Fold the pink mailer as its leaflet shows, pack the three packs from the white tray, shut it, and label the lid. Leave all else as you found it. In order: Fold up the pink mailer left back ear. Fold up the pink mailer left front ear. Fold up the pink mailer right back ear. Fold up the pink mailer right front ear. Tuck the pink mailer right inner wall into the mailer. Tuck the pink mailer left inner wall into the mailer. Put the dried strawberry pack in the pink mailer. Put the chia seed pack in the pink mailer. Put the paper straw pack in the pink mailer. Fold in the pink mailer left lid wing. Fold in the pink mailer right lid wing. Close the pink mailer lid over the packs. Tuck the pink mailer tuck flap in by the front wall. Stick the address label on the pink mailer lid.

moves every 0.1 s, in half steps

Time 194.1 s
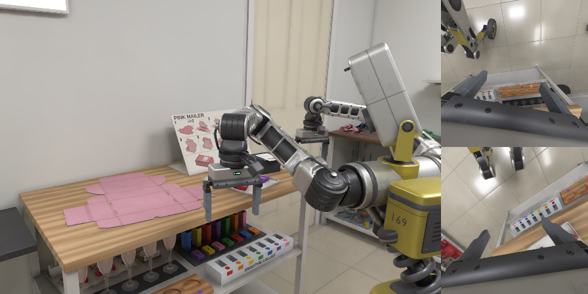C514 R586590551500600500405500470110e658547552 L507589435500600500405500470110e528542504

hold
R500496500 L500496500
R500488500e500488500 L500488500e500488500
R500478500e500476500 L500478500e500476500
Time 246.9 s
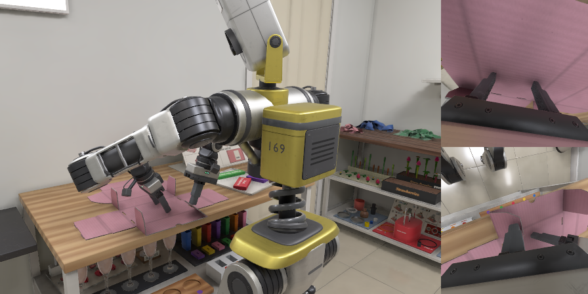C514 R477616514469592478425462446000e546535567 L451624528537589526442500582075e421564443

R474546485491500510500e488538492
R483540492
R491532495
R495520498
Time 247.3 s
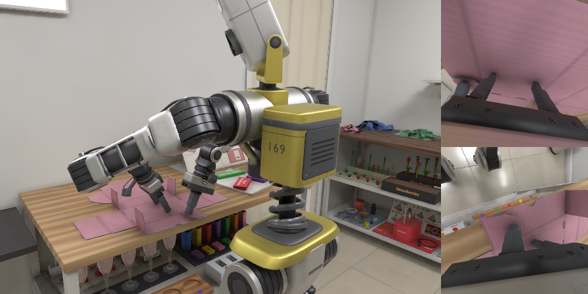C514 R474623512466591476426458447000e544541566 L451624528536589526442500582075e421564443

R496510502
R499494503502500495500
R505474507507500491500
R514450513511500484500
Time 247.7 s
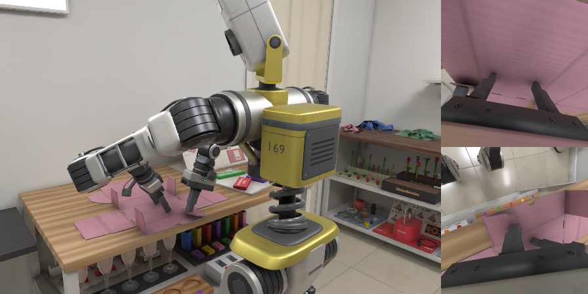C514 R475619513470593479424463446000e543539565 L451624528537589526442500582075e421564443

R523442518514500481500e489440500
R516462513509500485500e491454499
R505488507
hold
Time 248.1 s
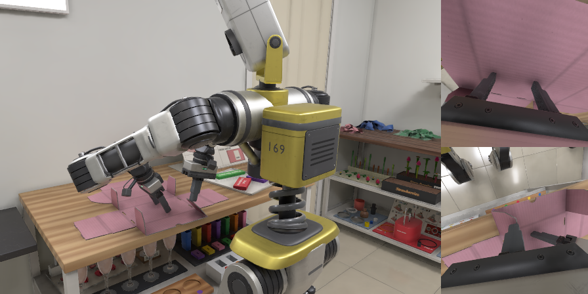C514 R478612514477596484422472444000e541530566 L451624528537589526442500582075e421564443

hold
hold
hold
R497504503
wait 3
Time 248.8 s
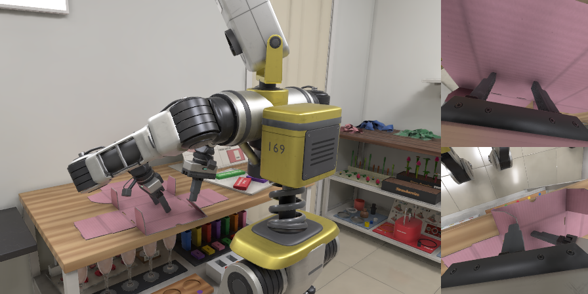C514 R478612515477596484422472444000e541531566 L451624528537589526442500582075e421564443

R519470518508498488500
R542444526515498478500
R559458494515500478500
R566494456511502484500
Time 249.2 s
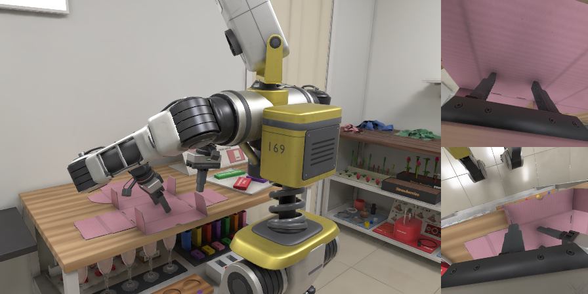C514 R484605517487599491420484442000e542523565 L451624528537589526442500582075e421564443

R554538453509500485500e461510484
R535572470509500485500e451530482
R516582487508500488500e452542479
R502572499505500491500
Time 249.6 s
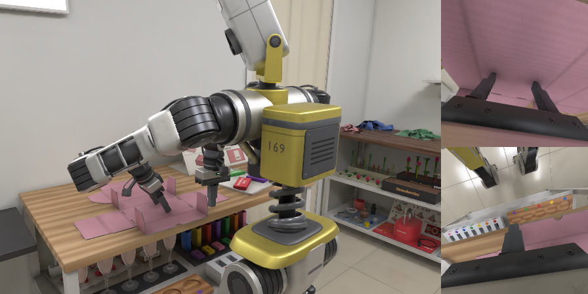C514 R495616509498600499419497442000e533528562 L451624528537589526442500582075e421564443

R492544512502500495500
R485516520
R486498517
R490490513
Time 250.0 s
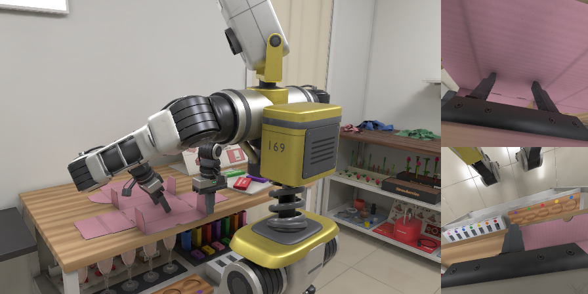C514 R493622511500600500419500442000e531531561 L451624528537589526442500582075e421564443

R492484512
R489480516499500498500
R486476519497500499500
R483474522497500499500 L501532497
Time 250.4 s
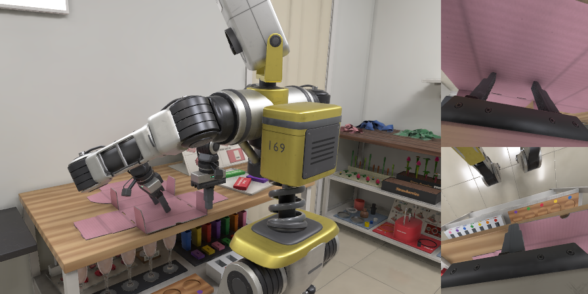C514 R492617512501600498419500441000e533529562 L451624528536589526442500581075e421564444

R481470528497500499500
R477470532499500498500
R471472539497502499500
R470476546497502497500
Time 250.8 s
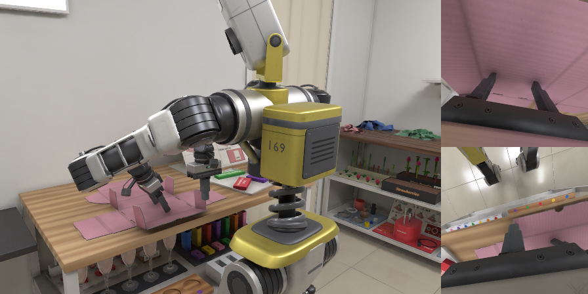C514 R488611517504600494419500442000e536526563 L450624529536589526442500581075e421564444

R468482551497500497500
R464494553497500497500
R464504553497500497500e500504500
R468514551497500497500e495508498
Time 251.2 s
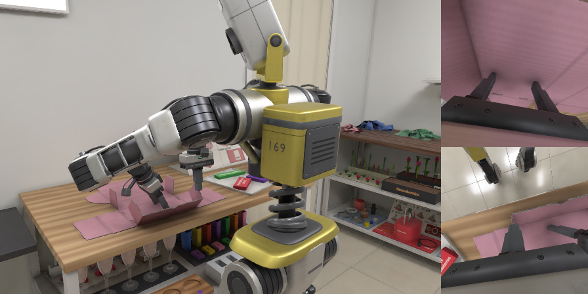C514 R482607525507599490419500442000e537525563 L450624529536589526442500581075e421564444

R470520546497500497500
R474520542497500497500
R477496534
R483468527
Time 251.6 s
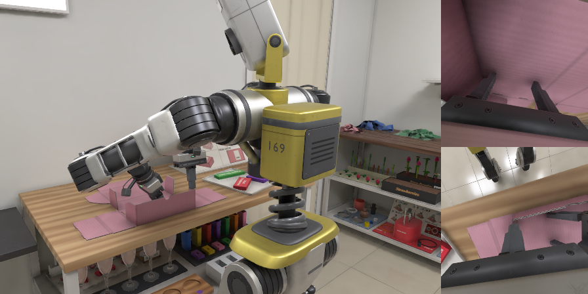C514 R477607533509599488419500442000e535527563 L450624529536589526442500581075e421564444

R483460522506500504500
R488474518512500508500
R487482516516500511500
R489486516514500512500
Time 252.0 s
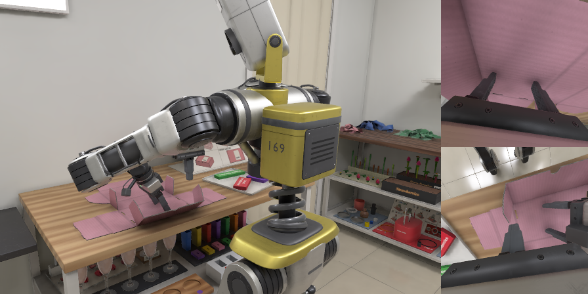C514 R474601537503600495419500442000e536522563 L450624529536589526442500581075e421564444

R492490512509500507500
hold
hold
R499502503500500500500
hold
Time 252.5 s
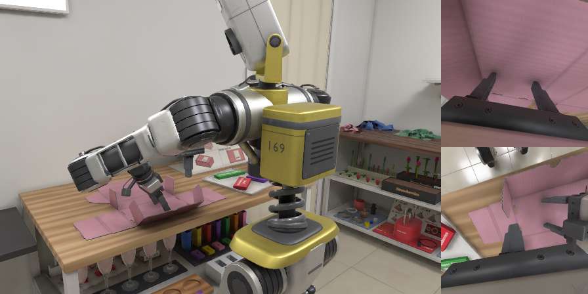C514 R473599538500600500419500442000e537521563 L450624529536589526442500581075e421564444

hold
hold
R498502501
hold
R500502500
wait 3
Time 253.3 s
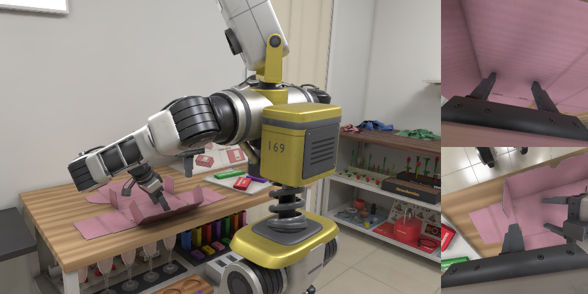C514 R473599538500600500419500442000e537521563 L450624529536589526442500581075e421564444

R481504526503500503500e491496495
R459504552509498507500
R443506575513498510500
R433508588516498513500
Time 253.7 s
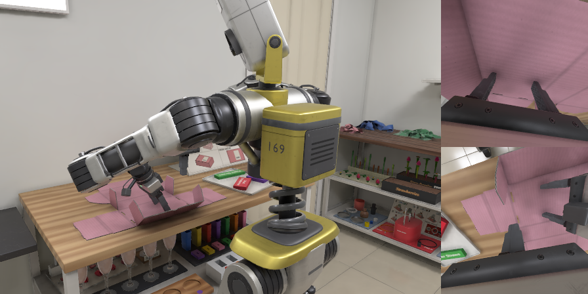C514 R468599545497600504419500441000e534521562 L450624529536589526442500581075e421564444

R427508594519498514500e472514486
R426508595519498514500e463516481
R426512597519498514500e465522478
R431520593516498513500
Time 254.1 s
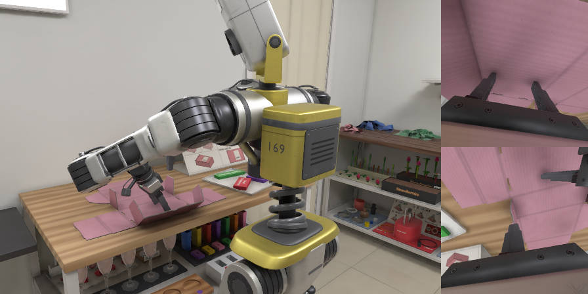C514 R451601567486597519420500440000e527525558 L450624529536589526442500581075e421564444

R448552570
R464582544499498498500
R484592518492498492500
R496582502491500493500
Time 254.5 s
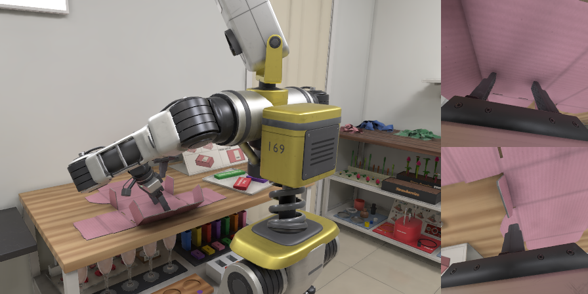C514 R443615578486597519421501439000e517540550 L450624529536589526442500581075e421564444

R507552491494500496500
R513520484497500499500
R513498486
R510492487
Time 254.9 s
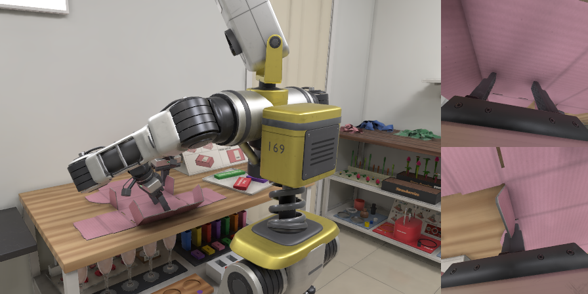C514 R445620575487598517421500439000e518543550 L450624529536589526442500581075e421564444

R508492488e510478513
R507490486
R507484486
R508480483500500500500
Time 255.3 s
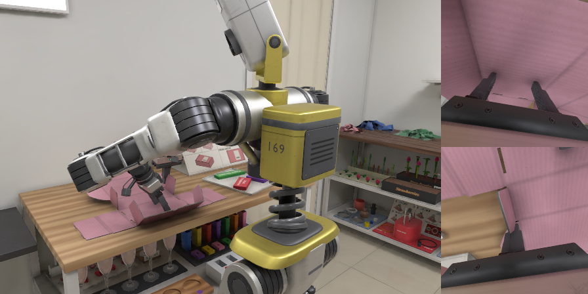C514 R447617573487598518421500439000e521538553 L450624529536589526442500581075e421564444

R513480479
R517480478
R519482472
R521484469497500499500
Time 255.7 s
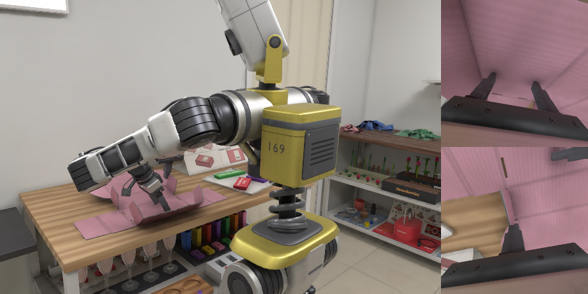C514 R449611570485597519421500439000e524532556 L450624528537589526442500582075e421564444

R524488464
R527492462
R528498460498498496500
R528504460e514480507
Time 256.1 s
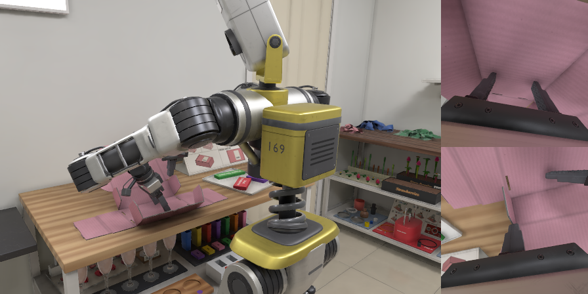C514 R454606564484597520421500439000e529527559 L450624528537589526442500582075e421564444

R530510459499500498500
R530516463
R529522466
R524526470499500498500
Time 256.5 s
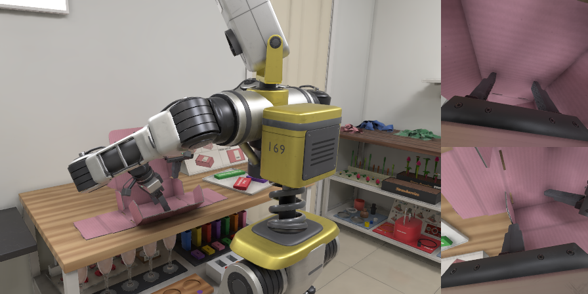C514 R458606557483596521421500439000e532524561 L450624528537589526442500582075e421564444

R519526479
R512524488
R507520495
hold
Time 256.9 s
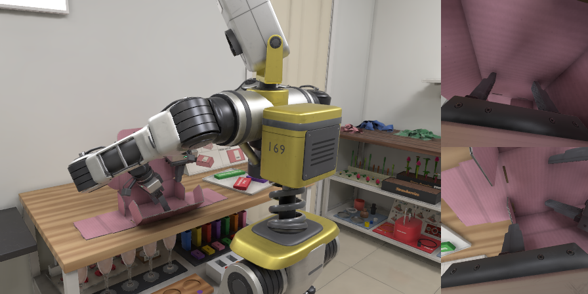C514 R462608552483596521421500439000e533524561 L450624528536589526442500582075e421564444

hold
hold
R500518504 L501508491494498507500
R499520503 L496480486492498512500
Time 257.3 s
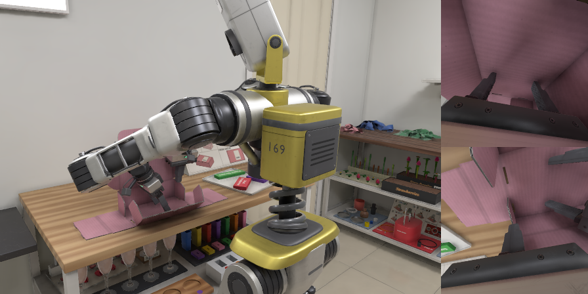C514 R462608552484596521421500439000e533524561 L451624528535590525442500582075e421564444

R498522505 L492442482489498516500
R497524503 L486412482490498517524
L481410471486498519500
L476420458485500520500
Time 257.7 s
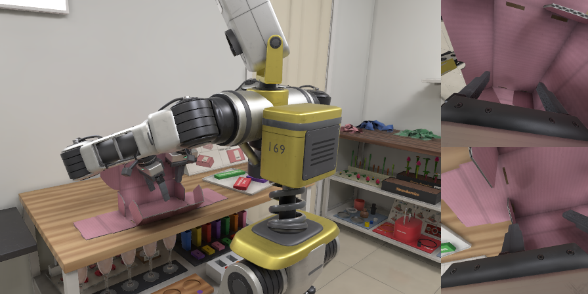C514 R462608552484596521421500439000e532524561 L448608523523596518441499581099e417555444

R498526505 L464442437483500521500e477452473
L454468419483498521500e478462453
L449488411485498520500e481472441
L452502414484500518500e485480441
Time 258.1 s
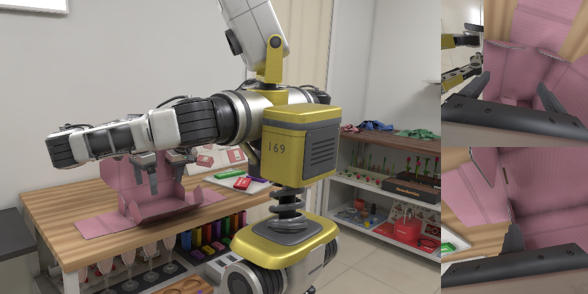C514 R462608552484597521421500439000e532524561 L440599506507600507441499580099e412547435

L462526432487500514500
L474550455492500508500
L483560477495500504500
L491552495
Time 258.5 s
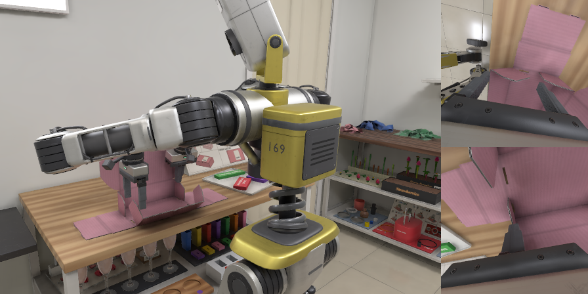C514 R462608552484597521421500439000e532524561 L434606495500600501440500580099e412548427

L488524514
L483494527
L479480531
L479484531500500500495
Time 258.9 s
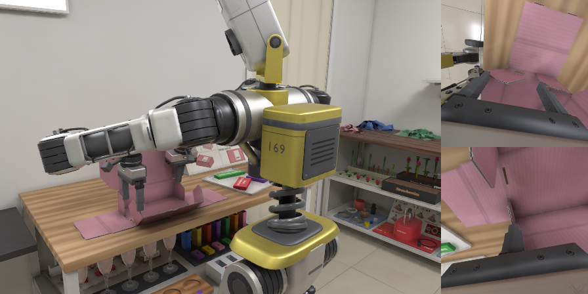C514 R462608552484597521421500439000e532524561 L431608499500600500441500580100e412548430

L476490530
L478496529500500500488
R500526504 L480502528
L481508528502500499492
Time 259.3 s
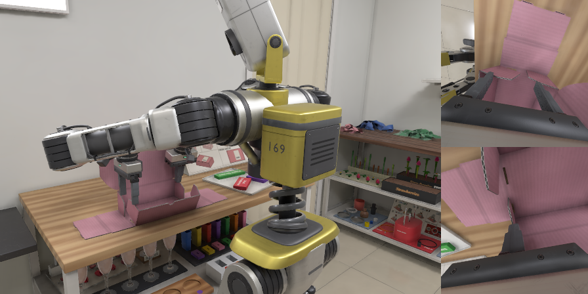C514 R462608552484596521421500439000e532524561 L427606504500600500441500580086e413548434

L481512526
L482516523500500500491
L487516516
L494514507
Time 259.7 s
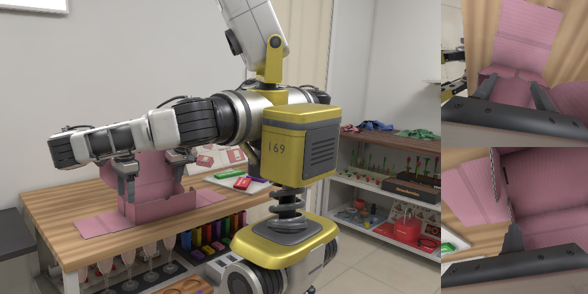C514 R462608552484596521421500439000e532524561 L424608509500600500441500581070e413548438

L498514501
R500522504 L498516501
R500506504
R504488505 L500516500
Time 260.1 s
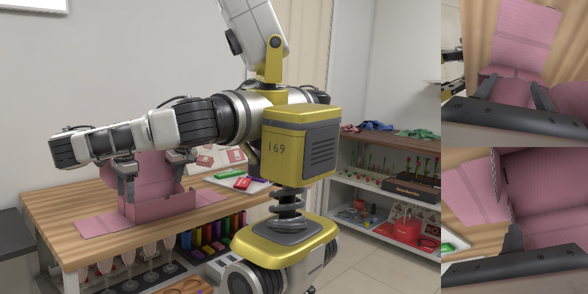C514 R462608552484597521421500439000e532524561 L424608509500600500441500580069e413549438

R522476506497500497500
R544474505493498494500e539472516
R570492516490498491500
R585510526487498490500 L502514495500500500506
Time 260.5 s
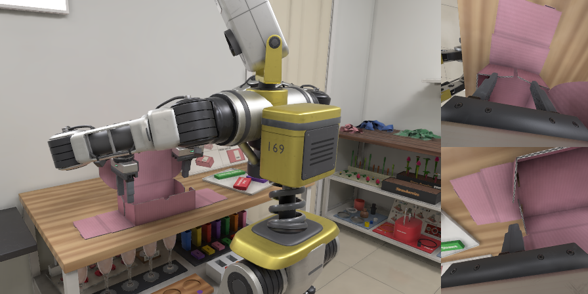C514 R469604553487598517421500438000e540520564 L423608509500600500441500581070e414549438

R589528536487496490500
R586540537489496490500
R584544538489498490500e563516514
R582544539489498490500e561514511
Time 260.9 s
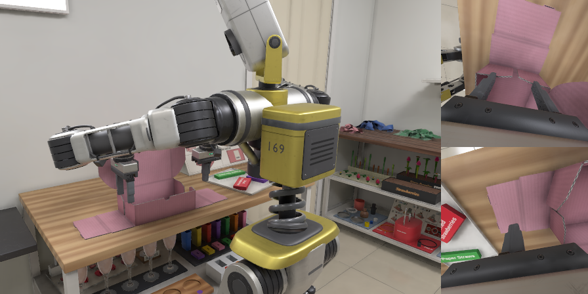C514 R490611562494600507423500436000e556524569 L423608510500600500441500581076e413548438

R579550536489498490500e553520508
R568556532490498491500
R541550519493498494500
R517536508
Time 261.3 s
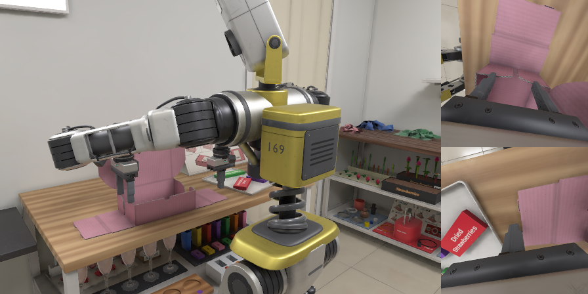C514 R503621568500600500424500435000e565529570 L423608510500600500441500581076e413549438

R503520501
R500510500
hold
hold
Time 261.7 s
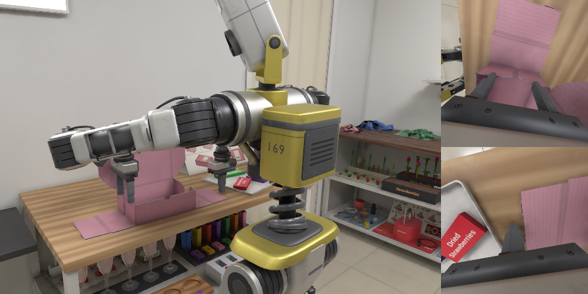C514 R504625568500600500424500435000e564530570 L423608510500600500441500581076e413549438

hold
hold
hold
R499498498
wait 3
R495506498500502500500
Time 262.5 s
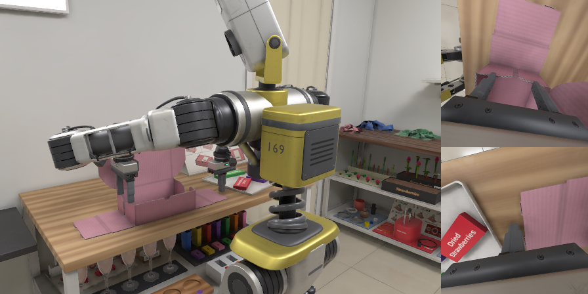C514 R504625568500600500424500435000e564530570 L423608510500600500441500581076e413549438

R489512494
R483510492
R486504493
R491496495
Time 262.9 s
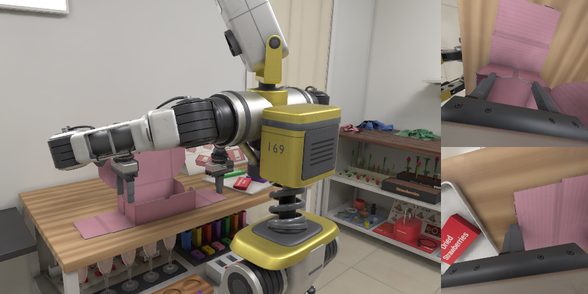C514 R502626567500600500423501436000e562531570 L423608510500600500441500581076e413549438

R494490496501500502500
R495486498511500510500
R495482498521500519500e537496504
R494478496528500525500e542500502 Le499498498
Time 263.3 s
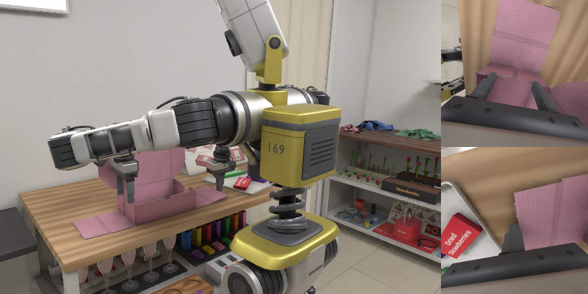C514 R502623567494599509423501436000e565530570 L423608510500600500441500581075e413549438

R493476494526502526500
R492476492516514517500
R492476491502526506500
R489472490485518500500
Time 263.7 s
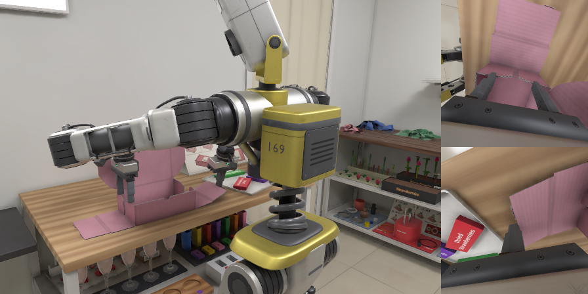C514 R501618566486597521416500446000e569530571 L423608510500600500441499581075e413548438

R484466489471504499500
R479462487462498499500
R473458483461496501500
R464454476465490511500
